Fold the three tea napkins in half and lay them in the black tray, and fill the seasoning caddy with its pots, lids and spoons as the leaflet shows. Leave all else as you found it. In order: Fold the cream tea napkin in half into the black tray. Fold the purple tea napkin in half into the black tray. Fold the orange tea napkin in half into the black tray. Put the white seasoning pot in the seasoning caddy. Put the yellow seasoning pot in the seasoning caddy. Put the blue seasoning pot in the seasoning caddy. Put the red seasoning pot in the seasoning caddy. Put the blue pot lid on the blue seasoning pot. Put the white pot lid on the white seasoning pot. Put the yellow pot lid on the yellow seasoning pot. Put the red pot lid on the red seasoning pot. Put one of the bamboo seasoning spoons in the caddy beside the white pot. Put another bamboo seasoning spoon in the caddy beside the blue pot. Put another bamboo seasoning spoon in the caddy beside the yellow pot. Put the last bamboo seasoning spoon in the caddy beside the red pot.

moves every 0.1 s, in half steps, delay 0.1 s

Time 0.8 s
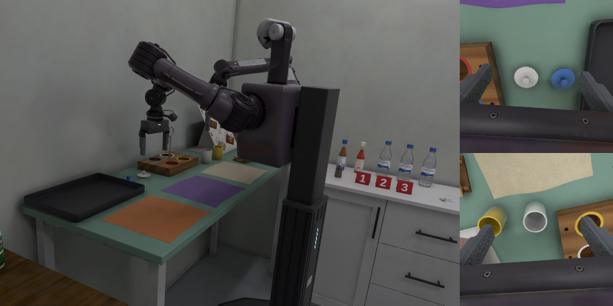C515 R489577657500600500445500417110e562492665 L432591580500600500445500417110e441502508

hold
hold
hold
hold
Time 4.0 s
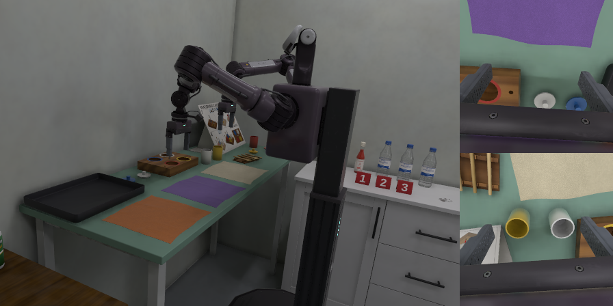C515 R502577670500600500456499410110e573493686 L456591586500600500456500410110e472502515

hold
hold
hold
hold
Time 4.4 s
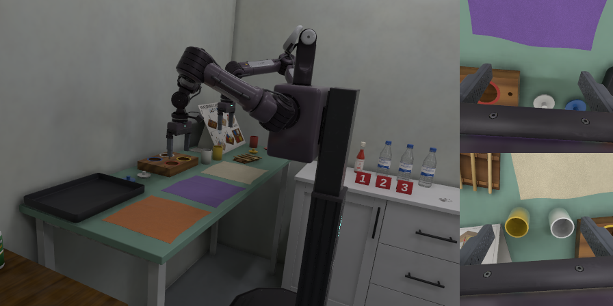C515 R501577669500600500457500410110e573492688 L456591585500600500457500410110e475502516

hold
hold
hold
hold
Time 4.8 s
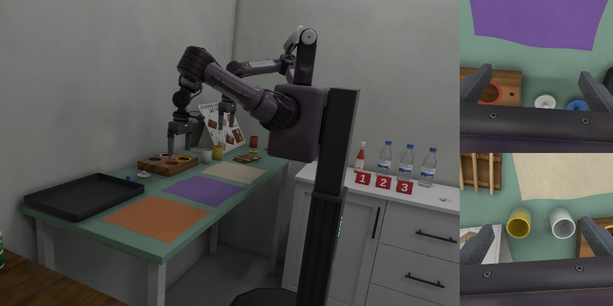C515 R502577670500600500457500410110e573492688 L457591586500600500457500410110e475502516

hold
hold
R504498499
R505498503
